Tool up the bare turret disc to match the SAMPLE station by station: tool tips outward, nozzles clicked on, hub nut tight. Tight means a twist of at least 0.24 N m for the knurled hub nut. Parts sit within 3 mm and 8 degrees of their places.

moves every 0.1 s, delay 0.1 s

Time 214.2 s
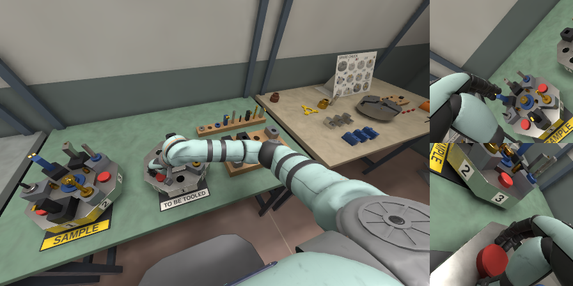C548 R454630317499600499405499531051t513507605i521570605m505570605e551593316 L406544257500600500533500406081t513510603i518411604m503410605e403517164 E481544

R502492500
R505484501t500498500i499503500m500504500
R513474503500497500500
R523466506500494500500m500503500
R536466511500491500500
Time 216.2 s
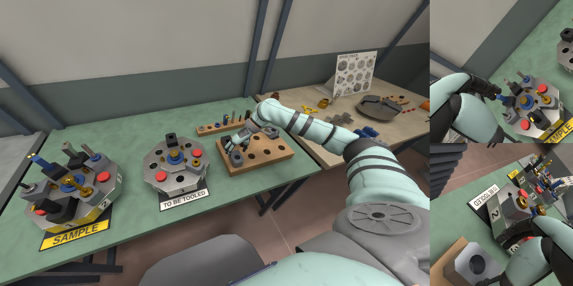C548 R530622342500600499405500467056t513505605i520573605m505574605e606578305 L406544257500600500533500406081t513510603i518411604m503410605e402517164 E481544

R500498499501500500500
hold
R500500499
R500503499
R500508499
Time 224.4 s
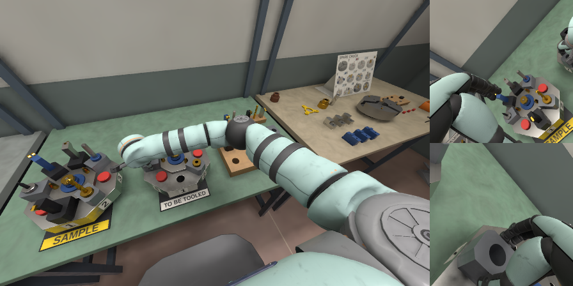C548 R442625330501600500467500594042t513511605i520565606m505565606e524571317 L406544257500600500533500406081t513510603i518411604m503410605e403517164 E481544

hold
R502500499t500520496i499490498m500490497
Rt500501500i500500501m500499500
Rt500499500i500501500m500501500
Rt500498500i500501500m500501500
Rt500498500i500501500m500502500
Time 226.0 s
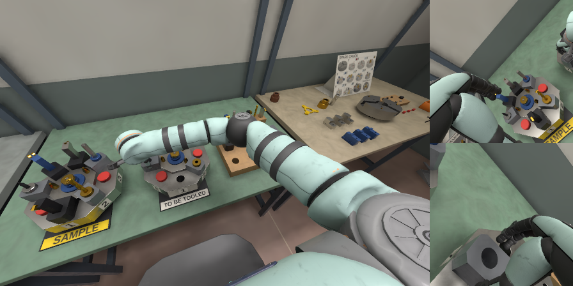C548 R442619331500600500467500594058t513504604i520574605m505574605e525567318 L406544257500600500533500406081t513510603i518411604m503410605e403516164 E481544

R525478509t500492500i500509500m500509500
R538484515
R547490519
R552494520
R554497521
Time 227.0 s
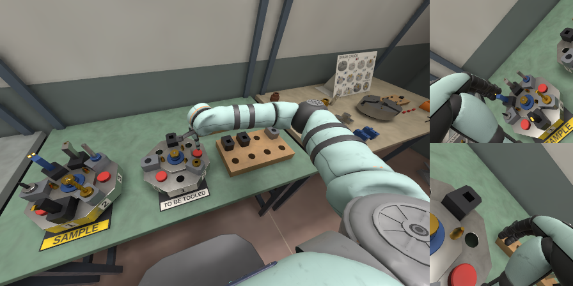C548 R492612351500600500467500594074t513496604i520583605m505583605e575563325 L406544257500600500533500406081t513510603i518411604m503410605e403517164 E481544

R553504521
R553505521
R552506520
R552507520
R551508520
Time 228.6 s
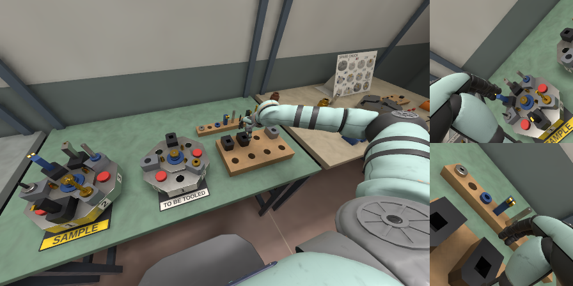C548 R542623372500600500467500594074t513496604i520583605m505583605e608559308 L406544257500600500533500406081t513510603i518411604m503410605e402516164 E481544

R499510500
R499516500
R500516499
R500511499
R501506499
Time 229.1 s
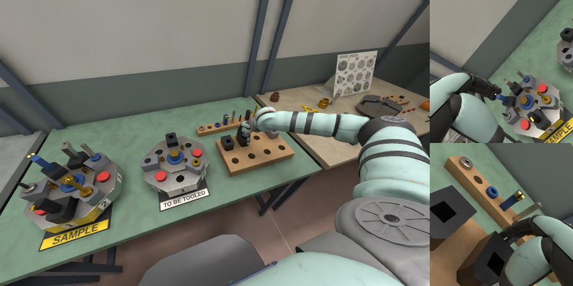C548 R542631372500600500467500594074t513496604i520583605m505583605e607564308 L406544257500600500533500406081t513510603i518411604m503410605e402516164 E481544

hold
R500499499
hold
Rt500506500i500495500m500495500
hold
Ri500495500m500495500
Rt500501500i500495500m500495500
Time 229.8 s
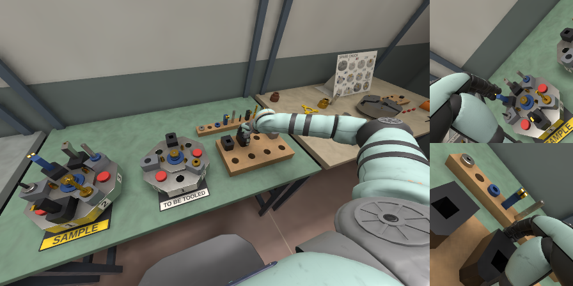C548 R542631372500600500467500594066t513500604i520578605m505579605e607564308 L406544257500600500533500406081t513510603i518411604m503410605e402516164 E481544

Ri500495500m500495500
Ri500499500m500499500
Rt500516500i500494500m500495499
Rt501531497i499487500m500488498
Rt502541493i499481499m500482497
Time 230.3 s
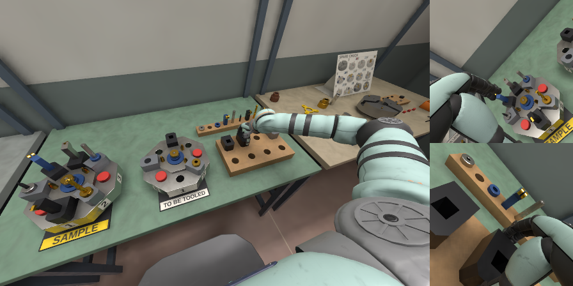C548 R542631372500600500467500594061t513502604i520576605m505576605e607564308 L406544257500600500533500406081t513510603i518411604m503410605e402516164 E481544

hold
Rt503540492i498479499m499480497
hold
R500497499
R500492499
R500484499
R500472499
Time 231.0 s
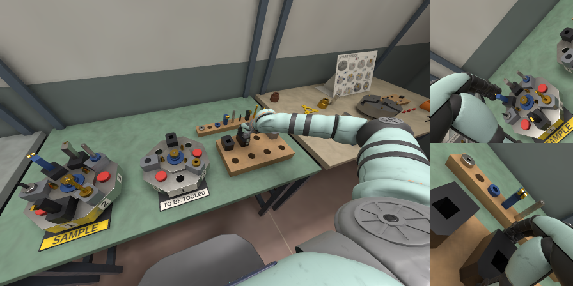C548 R542630372501600500467500594060t513503605i519575606m505575605e607563308 L406544257500600500533500406081t513510603i518411604m503410605e402516163 E481544

R500463498
R497453496
R493451493
R483453486
R473456477
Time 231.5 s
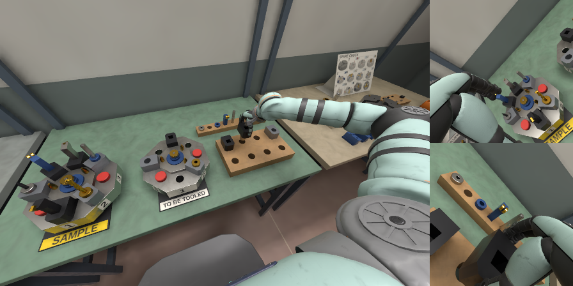C548 R540611370500600500467500594060t513503605i519575606m505575606e608553307 L406543257500600500533500406081t513510603i518411604m503410605e402516163 E481544

R465462470
R459468466
R456473464
R455478463t501540491
R455483462e466493521
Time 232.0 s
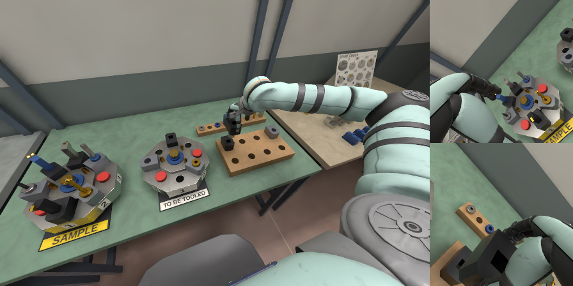C548 R520595353500600500467500594060t513503605i519575606m505575606e598548314 L406544257500600500533500406081t513510603i518411604m503410605e402516163 E481544

R455487461e460493521
R455491461e456494520
R455494461e451493518
R456499462e447492514
R457504463e444494510
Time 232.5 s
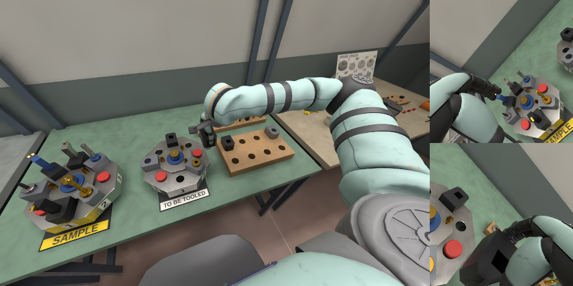C548 R494592332501600500467500594060t512503605i519575606m505575606e573545325 L406544257500600500533500406081t513510603i518411604m503410605e403516163 E481544

R459512464499500501500e444502506
R463522466e449511503
R472527475e458517499
R482530483e472522498
R492524490e487520499
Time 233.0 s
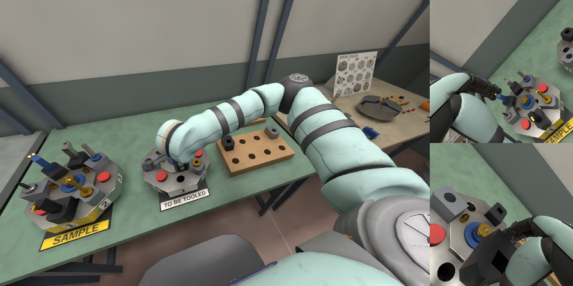C548 R475606316501600500467501595060t512503605i519575606m505575606e548552326 L406544257500600500533500406081t513510603i518411604m503410605e403517164 E481544

R500515496e496514499
R502505499e501507500
Re501501500
hold
hold
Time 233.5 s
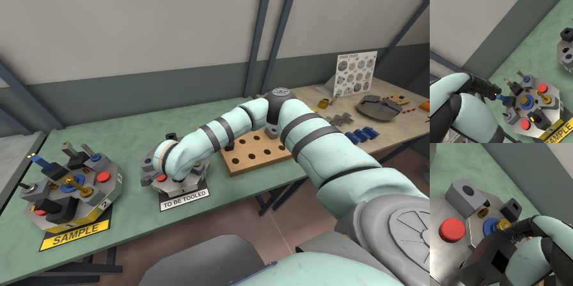C548 R473613314500600499467501594060t512503605i519575606m505576606e546556326 L406544257500600500533500406081t513510603i518411604m503410605e403517163 E481544

hold
hold
hold
R501495499
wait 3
R503497499502500500500
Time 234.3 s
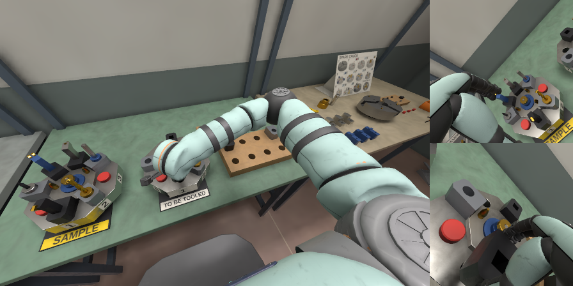C548 R473613315500600499467501594060t512503605i519575606m505576606e546556326 L406544257500600500533500406081t513510603i518411604m503410605e403517163 E481544

R504499499502500499500
R503500498
R501501498501500500500
R501503499
R502505499
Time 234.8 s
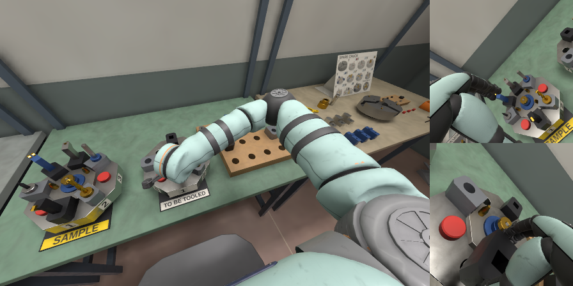C548 R473615314501600502467499594060t512503605i519575606m505576606e546558326 L406544257500600500533500406081t513510603i518411604m503410605e403517163 E481544

R502507499
R501510499
R501512499
R502511499
R502506499
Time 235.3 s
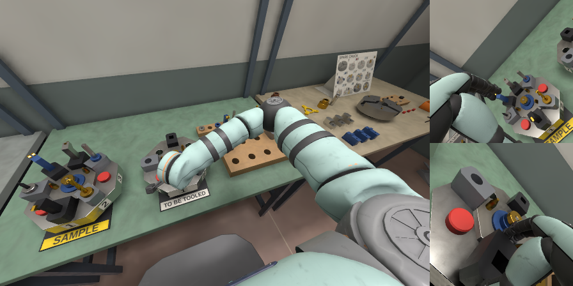C548 R473623315501600502467499594060t512503605i519575606m505576606e546564325 L406544257500600500533500406081t513510603i518411604m503410605e403517163 E481544

R501502499
hold
R502497499
hold
hold
R502500499t501521499i500489500m500490499
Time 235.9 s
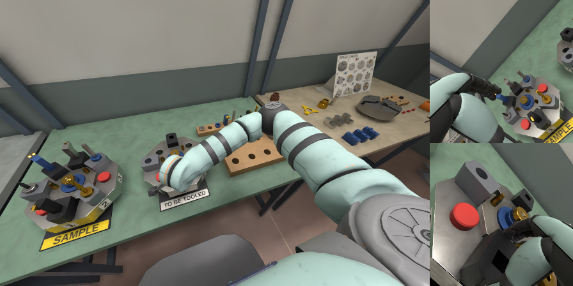C548 R473625315501600501467499594060t512503605i519576606m505576606e546565325 L406544257500600500533500406081t513510603i518411604m503410605e403517164 E481544

Rt500501500i500500501m500499500
Rt500499500i500501500m500501500
Rt500499500i500501500m500501500
Rt500498500i500501500m500502500
Rt500498500i500502500m500502500
Rt500492500i500508500m500507500
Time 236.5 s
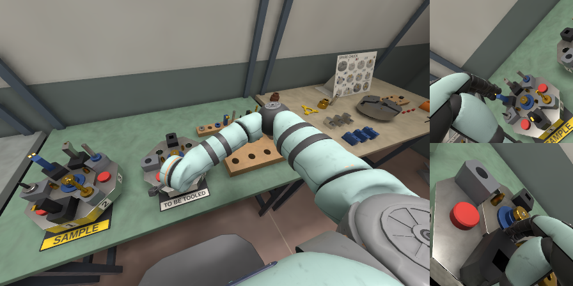C548 R473626315501600502467499594066t512500604i520579606m505579606e546565325 L406544257500600500533500406081t513510603i518411604m503410605e403517164 E481544

Rt500494500i500506500m500506500
Rt500497500i500502500m500503500
Ri500498500
hold
Rt500501500
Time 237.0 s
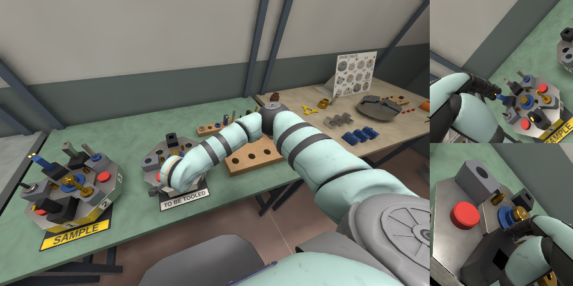C548 R473626315501600502467499594076t512495605i520583606m505584606e546565325 L406544257500600500533500406081t513510603i518411604m503410605e403517164 E481544

R501495499
R501488500
R506480503500502500500
R513474507500505500500
R524473514500509501500t500504500i500495500m500496500
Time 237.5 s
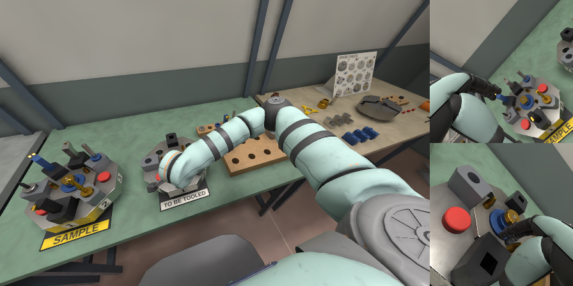C548 R476618316501600502470499596075t512496605i520583606m505584606e548559326 L406544257500600500533500406081t513510603i518411604m503410605e403517164 E481544

R536476522499514502500i500491500m500491500
R545481528499518503500t500504500i500497500m500495500
R549486530500519503500t500504500i500497500m500496500
R550490531500520502500t500504500i500498500m500497500
R550494531500521502500t500504500
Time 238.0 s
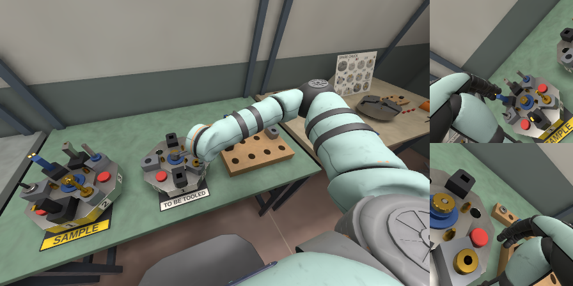C548 R499609331496600501503499600062t513502605i520576606m505576606e571549326 L406544257500600500533500406081t513510603i518411604m503410605e402517164 E481544

R550496531500521502500t500504500i500499500m500498499
R550498532501521502500t501515500i500494500m500492499
R550499532501520502500t500502500i500500499m500499500
R550500531501520502500t500498499i500500499m500501500
R550502531502521502500t500493500
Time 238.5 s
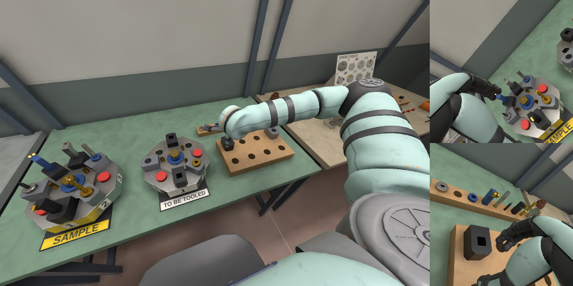C548 R526608349491600504541500591051t513509605i520573605m505572605e592546318 L406544257500600500533500406081t513510603i518411604m503410605e402517164 E481544

R550503531502521502500t500496500i500501500
R550504530502520502500
R549504530502520502500
R548505530502520501500
R548507530503520501500
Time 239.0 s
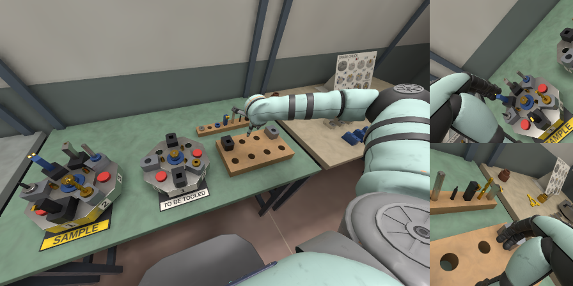C548 R553611367490599511573500568057t513505605i520574605m505574605e603547312 L406544257500600500533500406081t513510603i518411604m503410605e402517164 E481544

R548509530503520501500
R548511530503519501500
R543513527503518501500
R537514523503516501500
R527514517502511500500
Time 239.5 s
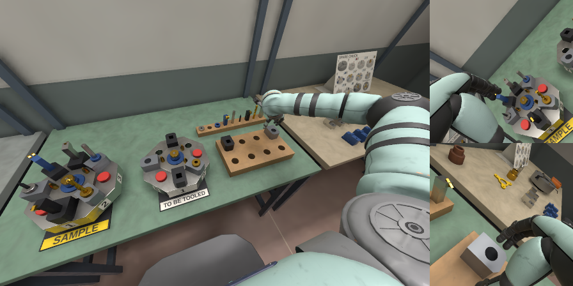C548 R578619383492598518592500538057t513505605i520574605m505574605e604551311 L406544257500600500533500406081t513510603i518411604m503410605e402517164 E481544

R515512509502506500500
R506508503501503500500
hold
R499499499
R499499499
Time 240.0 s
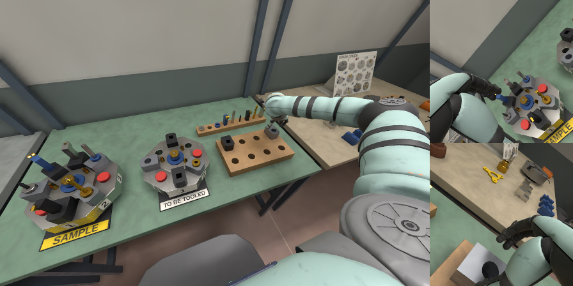C548 R582623386494598519595500533057t513505605i520574605m505574605e602554312 L406544257500600500533500406081t513510603i518411604m503410605e402517164 E481544

hold
hold
hold
R498499499
hold
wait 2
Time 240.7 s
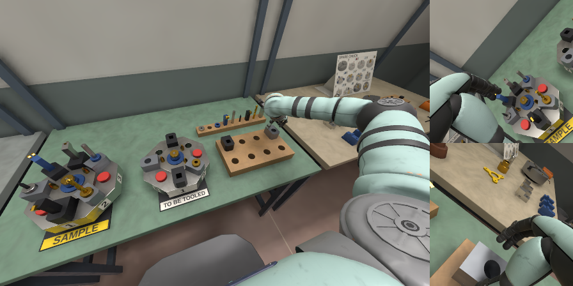C548 R582623386494598519594500533057t513505605i520574605m505574605e602554312 L406544257500600500533500406081t513510603i518411604m503410605e402517164 E481544

R501502498
R502507498
R501513499
R501517499
R501514499
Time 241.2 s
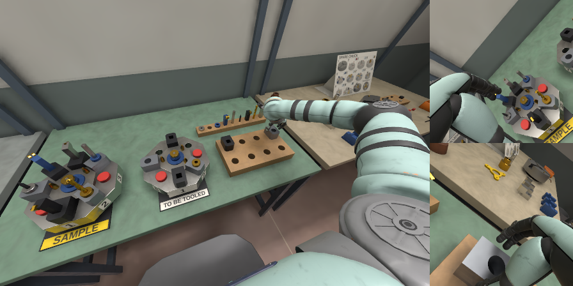C548 R582629386494598519594500533057t513505605i520574605m505574605e601557313 L406544257500600500533500406081t513510603i518411604m503410605e402517164 E481544

R500509499
R500503499
hold
hold
Rt500504500i500494500m500495500
hold
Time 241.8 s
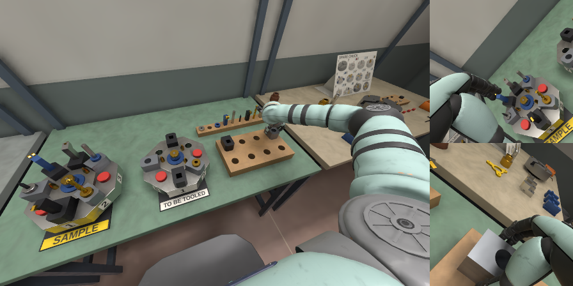C548 R582632386494598519594500533055t513505605i520573605m505573605e601559313 L406544257500600500533500406081t513510603i518411604m503410605e402517164 E481544

Rt500504500i500494500m500495500
Rt500504500i500495500m500495500
Rt500504500i500495500m500495500
Rt500504500i500500501m500498500
Rt500506499i500497500m500497499
Rt501521497i499490499m500491498
Rt502533491i498482496m500484495
Rt503535490i498481496m500482495
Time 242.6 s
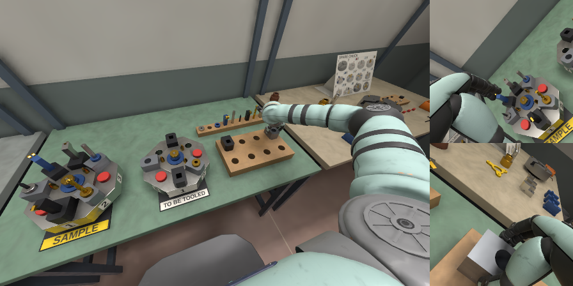C548 R582632386494598519594500533042t513512605i520566605m506566605e601559313 L406544257500600500533500406081t513510603i518411604m503410605e402517164 E481544

Rt503536488i498479495m499480494
R500495499
R500488499
R500478499m500481494
R500467499
R499460497e504480497
R497462496501499500500
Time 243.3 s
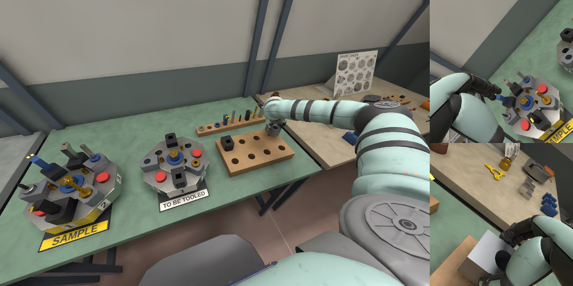C548 R582623386494598519594500533042t512512605i519566605m505566605e603552311 L406544257500600500533500406081t513510603i518411604m503410605e402516163 E481544

R490470495501494500500
R481478494500488500500
R471480493500482500500
R462482490500476500500
R457483488500473500500
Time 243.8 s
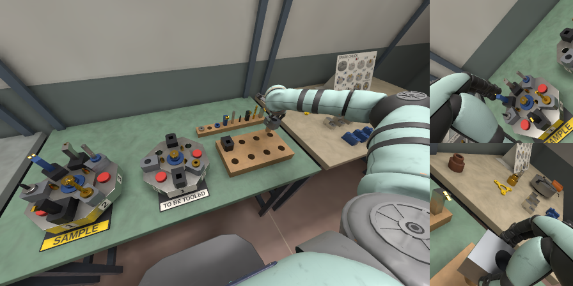C548 R572612384489598518585500553042t512512605i519566605m505566605e605548309 L406544257500600500533500406081t513510603i518411604m503410605e402517163 E481544

R455483488500472500500
R455485488500471500500
R454486488500471501500
R454488488500471501500e495498504
R455488488500471501500e492500506
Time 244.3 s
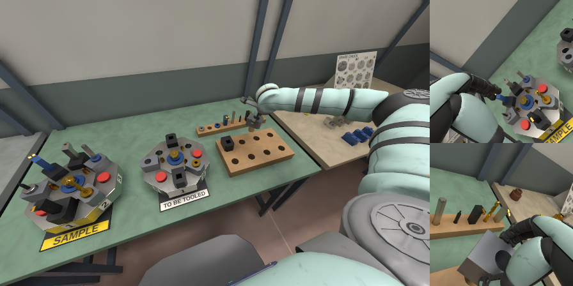C548 R547606378482598509545499590042t512511605i519566605m505566605e604547310 L406544257500600500533500406081t513510603i518411604m503410605e402517163 E481544

R455490488500471501500e491503507
R454490488501471501500t505537488e489501508
R454491488500471501500e486503510
R454492488500471501500e484505511
R454495488500471501500e482507512
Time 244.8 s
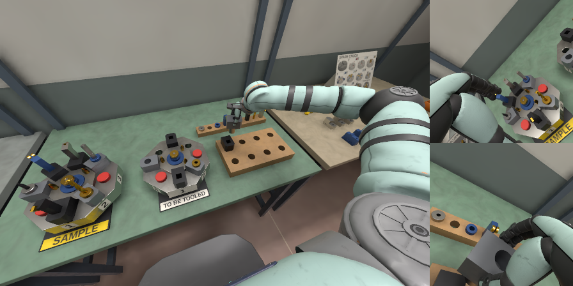C548 R522604371480598498490500600042t513511605i519566605m505566605e598549315 L406544257500600500533500406081t513510603i518411604m503410605e402517163 E481544

R454495489500471501500e478506513
R455497489500471501500e476508513
R454498489500471501500e473510513
R454502488500471501500e469513513
R454504488500472501500e464515512
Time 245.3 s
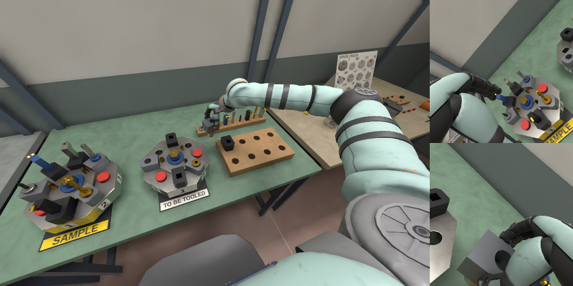C548 R497605365484598487439500579042t513511605i519566605m505566605e583554322 L406544257500600500533500406081t513510603i518411604m503410605e403516163 E481544

R457507489500474501500e463518510
R463509490500477501500e465519507
R472509492500482501500e471517504
R483506495501489501500e480511502
R492502496501495501500e489505501
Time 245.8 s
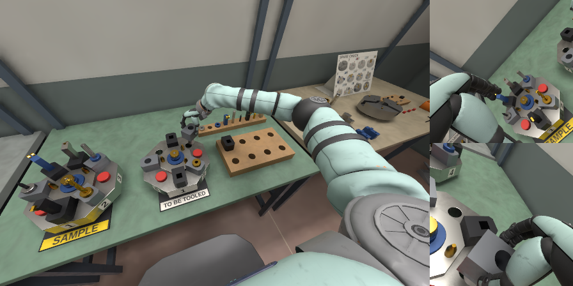C548 R477612361491598482411500546042t513511605i519566605m505566605e567563325 L406544257500600500533500406081t513510603i518411604m503410605e403517163 E481544

R498497497500498501500e495502500
Re498501500
hold
hold
hold
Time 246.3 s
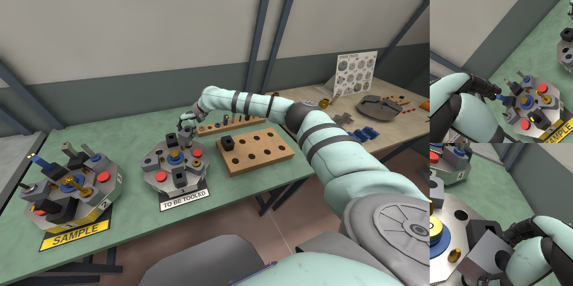C548 R476613360490598482410499543042t513511605i519566605m505566605e566564325 L406544257500600500533500406081t513510603i518411604m503410605e403517163 E481544

hold
hold
R502494499
hold
hold
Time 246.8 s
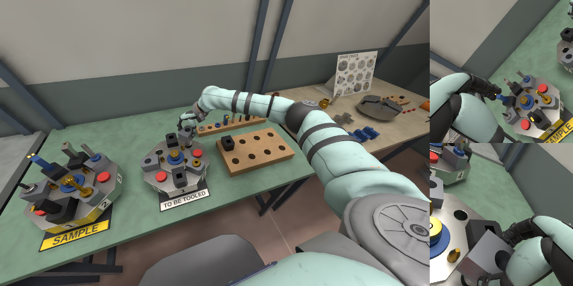C548 R476613360490598482410499544042t513511605i519566605m505566605e566564325 L406544257500600500533500406081t513510603i518411604m503410605e403517163 E481544

hold
R501497498
R500498497
R500499497
R501501498
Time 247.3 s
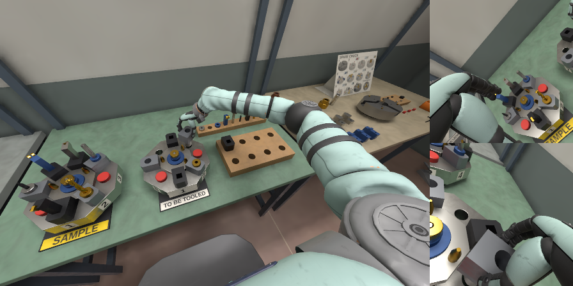C548 R475614360490598482410499544042t513511605i519566605m505566605e566565325 L406544257500600500533500406081t513510603i518411604m503410605e403517163 E481544

R502503499
R502505499
R501508499
R501510499
R501511499
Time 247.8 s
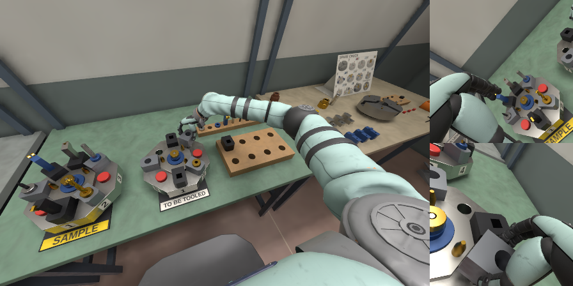C548 R476620360490598481410499544042t513511605i519566605m505566605e565568325 L406544257500600500533500406081t513510603i518411604m503410605e403517163 E481544

R501512498
R501508498
R501501499
hold
hold
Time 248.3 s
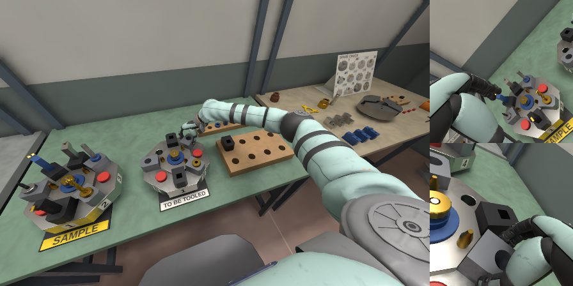C548 R475625360490598482410499544042t513511605i519566605m505566605e565571324 L406544257500600500533500406081t513510603i518411604m503410605e403517163 E481544

hold
R501500499t502528493i500485497m499486496
Rt500510499i500495499m500495499
Rt500499500i500501500m500501500
Rt500499500i499501500m500501500
Rt500498500i499502500m500502500
Rt500498500i500502500m500502500
